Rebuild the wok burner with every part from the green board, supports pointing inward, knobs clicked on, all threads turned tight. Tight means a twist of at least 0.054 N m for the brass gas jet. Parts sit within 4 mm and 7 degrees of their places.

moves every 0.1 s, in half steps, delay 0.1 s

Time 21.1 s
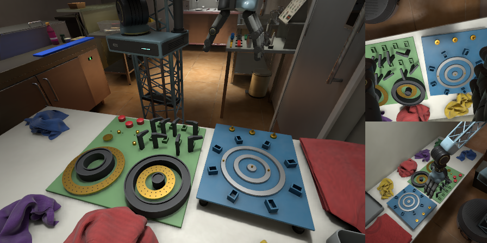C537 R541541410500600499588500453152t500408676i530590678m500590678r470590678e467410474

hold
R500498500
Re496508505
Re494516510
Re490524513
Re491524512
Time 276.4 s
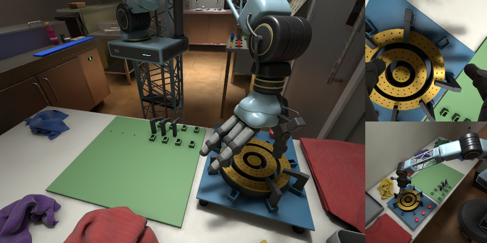C537 R540588336498598482404493472122t500425676i530623659m500570678r470624657e509464445

R422502583508478501500t500506499m500489500
R423504583508478501500t500507499m500489500
R423506583506476502500t500508499m500489500
R425508584507476503500t500509500m500495500
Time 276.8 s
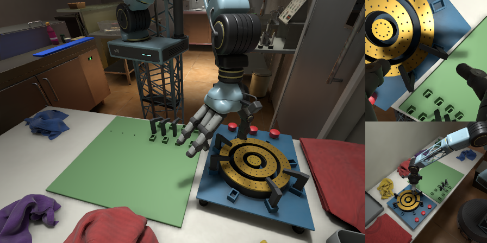C537 R524589353500599486411494456100t500433676i530623659m500556678r470624657e499449450

R423508583507478503500t500509500m500495500e455450521
R424508582508478501500t500509500e453454520
R424510582508476501500t500509500
R424512582507476503500t500501500i500501499m500493500r500499501
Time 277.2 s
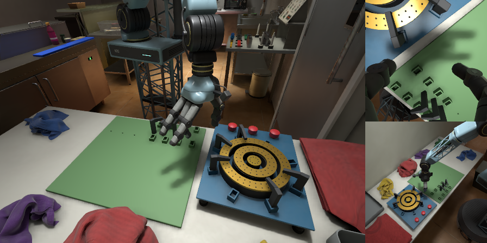C537 R509591370501599490419495441086t500442676i530623659m500552678r470624657e489439455

R426514582507478503500t500498500i500502498m500499500r500501500
R427514585507478503500t500500501m500501500
R424516582506476502500t500501500m500502500
R424520582506476502500t500505500i500503497m500502500
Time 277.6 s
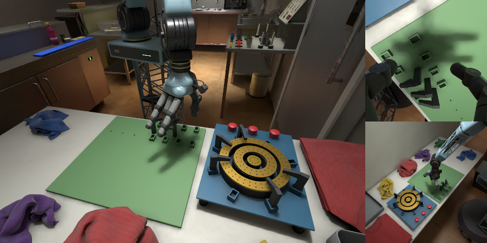C537 R494594387501600494430496428085t500442676i530622659m500551678r470624658e479431457

R430522578505478504500m500501500
R440522569507482505500t500503500i500504497r500502498
R452522554506486502500
R463524539504490501500i500502498
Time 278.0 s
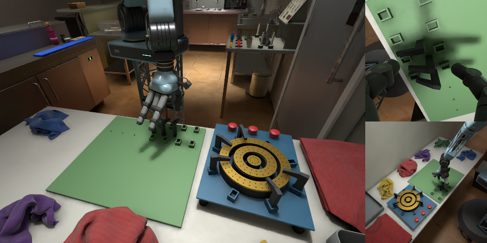C537 R481599402499600497441497419082t500446676i530624657m500551678r470623659e472428458

R474524526502494501500
R488518514502496501500r500503497
R495510507
R498504499
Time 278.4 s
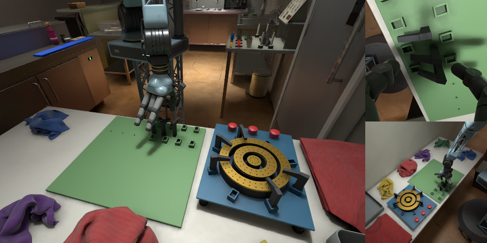C537 R478603405499600498444498417082t500446676i530625657m500551678r470623659e470429455

hold
hold
hold
R500510500499498502500t500503500m500496500r500502498
R502522501499496502500t500505500m500495500
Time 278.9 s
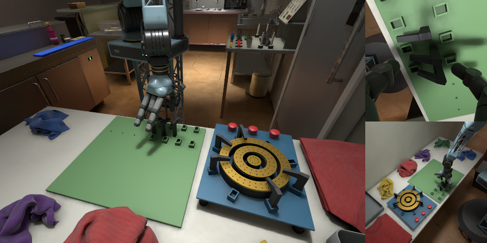C537 R478603405499600498444498417082t500446676i530625657m500551678r470622659e471430455

R502534501m500495500
R500540500500498500500t500505500m500495500
R499536502t500505500m500495500
R499526502t500505500m500495500
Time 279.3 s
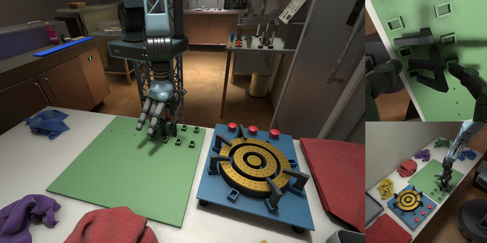C537 R478610405498600498446497416071t500451676i530625657m500545678r470621660e473435449

R499512502t500505500m500495500
Rt500505500m500495500
R500500500t500505500m500495500
Rt500505500m500495500
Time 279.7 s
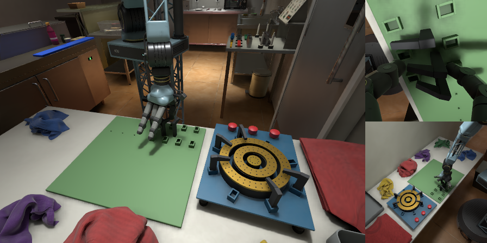C537 R478613405498600498446497416060t500456676i530625657m500540678r470621660e473436448

Rt500501500m500499500
Rt500505499i500498502m500492499r500502498
Rt500511498i500493506m500483496r500498501
R500498500t500515496i500493506m500476493r500495504
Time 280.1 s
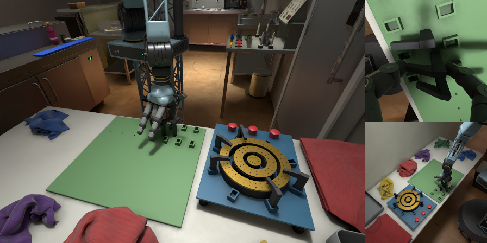C537 R478613405498600498446497416056t500458676i530624658m500538678r470621661e473436448

R500492500i500492506m500478494r500493505
R501480496t500516497i500492506m500477494r500495504
R511460483t500516497i500492506r500497502
R526444463i500492505r500499500
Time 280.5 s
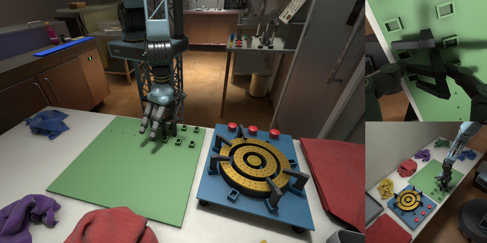C537 R478610405498600498446497416054t500459676i530614666m500537678r470609669e473433450

R543436442500502500500i500492505r500499501
R552436428500504500500i500492505r500496502
R558440420500504500500i500492505r500495503
R559446418499504502500
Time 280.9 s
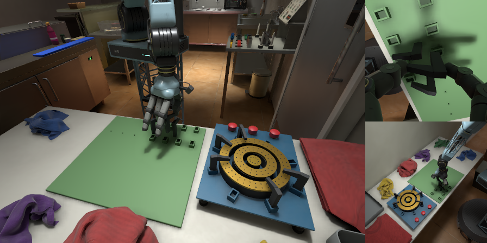C537 R487598393498600498444497417054t500460676i530604672m500537678r470606671e475431455

R560452416r500496502
R560454414498504499500
R561456412i500499500r500497502
R563460413498504499500r500496502
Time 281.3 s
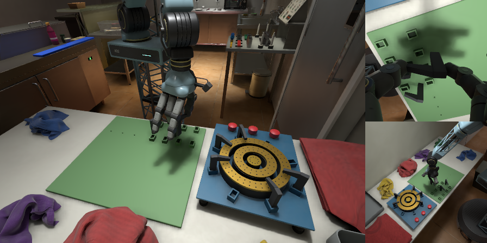C537 R499588375498600498442497419054t500460676i530600675m500537678r470601674e480435453

R565464414500504500500
R564468411500504500500i500497501r500499500
R562474409498504499500r500499500
R564478409498504499500i500496501r500498500
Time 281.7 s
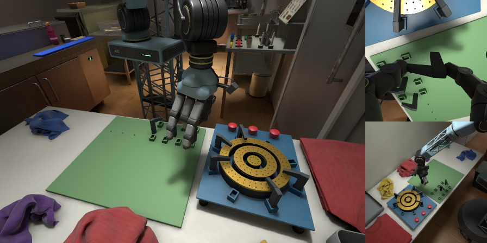C537 R512581357497600498440497420054t500460676i530597675m500537678r470598675e486444446

R566486410498504499500
R565494408498504499500r500497501
R562512409
R560528414499504497500
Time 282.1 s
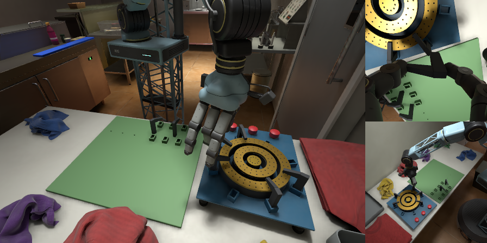C537 R526578338497600498437497422054t500460676i530594676m500537678r470595676e493460435

R548546433
R535556451498502499500
R519554473
R510548487
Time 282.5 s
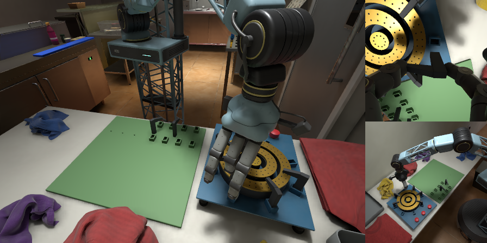C537 R535588325497600499436497423054t500460676i530594676m500537678r470595676e496478426

R501532496
R498518499
R500506500
hold
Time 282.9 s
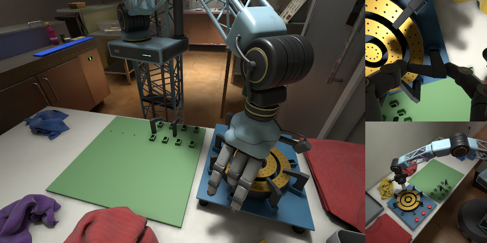C537 R535594324497600498436497423054t500460676i530594676m500537678r470594676e497481425

hold
hold
R497498501
R497502501
R498506499500502500500
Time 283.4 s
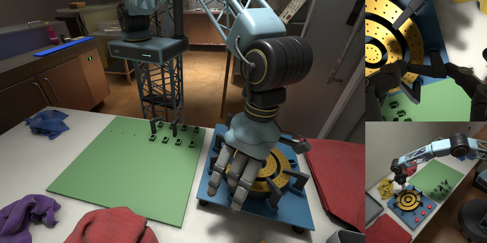C537 R535595324498600498436497423054t500460676i530594676m500537678r470594676e497481425

R500508500
R500510500
R499510502
R499510502
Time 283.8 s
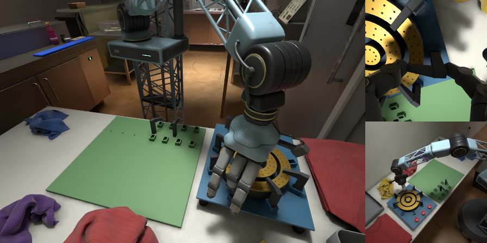C537 R536597324497600498435497424054t500460676i530594676m500537678r470594676e497482424

R499510502
R499510502
R499510502
R500512500e506508500
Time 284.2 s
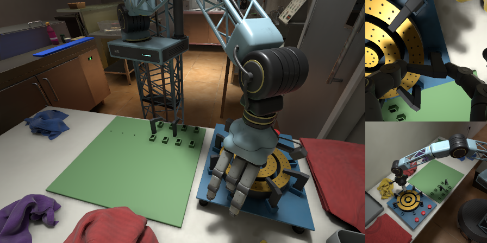C537 R535599324497600498435497424054t500460676i530594676m500537678r470594676e497483424

R502512501e506508500
R502510501e506506500
R499508502
R499506502
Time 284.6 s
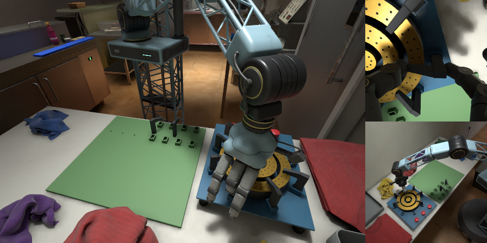C537 R536602324497600498435497424054t500460676i530594676m500537678r470594676e498485424

hold
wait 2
Rt500513498m500479495
R500496500t500505499m500491498
Rt500499500m500500501
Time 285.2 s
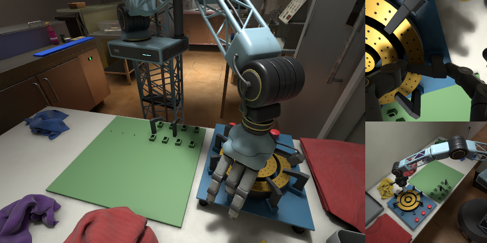C537 R536602324497600498435497424054t500460676i530594676m500537678r470594676e499485424

R500496500m500501500
R499494502t500499500
R499494502t500499500m500500499
R499488502t500498500i500502499m500502500r500502499
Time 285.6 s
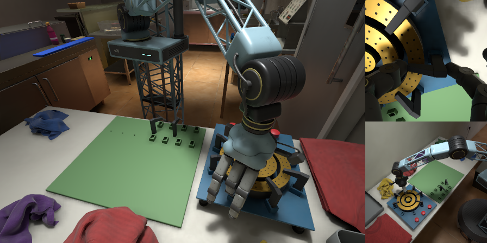C537 R536602324497600498435497424058t500458676i530594676m500540678r470594676e498485424

R500482500t500494500i500509496m500506500r500509496
R500474500i500519490r500519490
R500470500t500497500i500518490r500520488
R500472500i500516490m500501500r500516489
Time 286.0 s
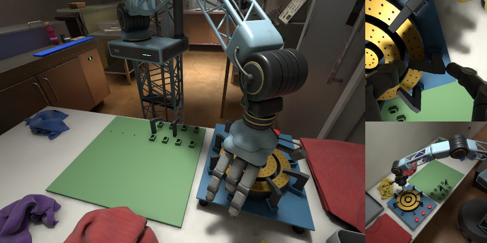C537 R536598324498600498435497424068t500453676i530607670m500545678r470608670e498482425

R499478502i500513490r500512491
R497488501i500509493r500508493
Ri500506495r500505496
Rr500502498
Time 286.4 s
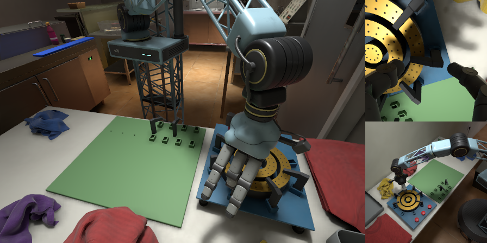C537 R536594324497600498435497424068t500453676i530623659m500545678r470622659e498481425

Rr500504496
R499498502t500502500m500498500r500502498
R493490508500504500500t500505500m500495500r500502498
R484482517500510500500t500509500m500491500
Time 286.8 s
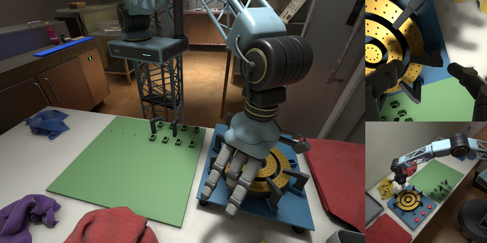C537 R535594324497600498435497424067t500454676i530625657m500544678r470622660e498480426

R468480537498522499500t500511500m500489500
R449484557500534500500t500512500m500489500
R434490573500542500500t500502499m500497499
R427498581500548500500t500507498i500498502m500490497r500501499
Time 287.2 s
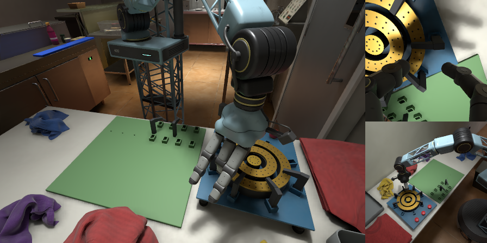C537 R528591333498600498423497437044t500465676i530625657m500532678r470622660e496466433

R425504586499550502500t500502500i500500499m500497500r500503497
R424506588501552503500t500504501i500500499m500497501
R423508585501552503500t500500501m500501501
R423510585501550503500t500506499i500501499m500490498r500502498
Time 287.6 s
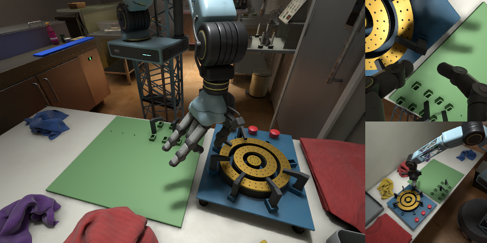C537 R513592350497600498405497468037t500468676i530621661m500528678r470621660e495452443

R425512586501550503500t500501500i500505496m500499500r500504496e499460545
R425512586501550503500t500504499i500505496m500496499r500504497e501464541
R423514583502550501500t500500501m500504501r500505496e497468535
R423514583502550501500i500503497e494468532
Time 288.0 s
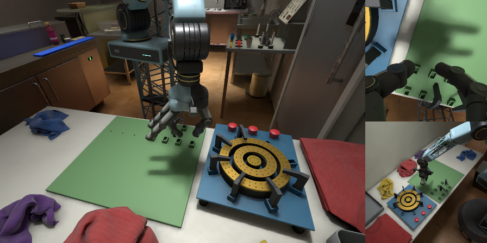C537 R497594368496600499400496504030t500471675i530623659m500524677r470622660e493443452

R423516583501550503500e493472529
R425516584501550503500
R425516584501550503500r500502498
R425516584501550503500
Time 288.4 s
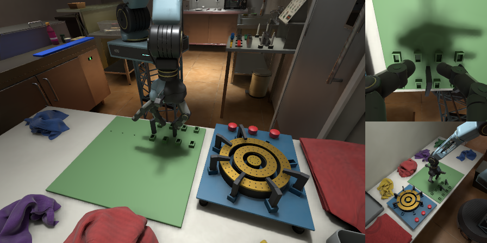C537 R482598385496600501408496539033t500470676i530625657m500527678r470623658e491438457

R433514575502544501500
R442514565502538501500
R454512550502530501500
R465508540501524503500
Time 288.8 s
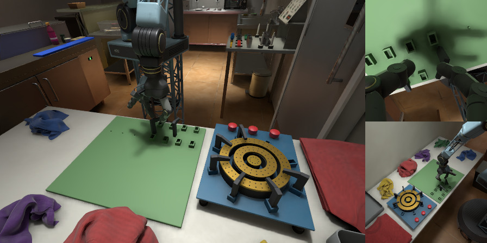C537 R469601400497600502424496565033t500470676i530625657m500527678r470623659e487434459

R479504526501514503500
R488504514502508501500
R493502506
hold
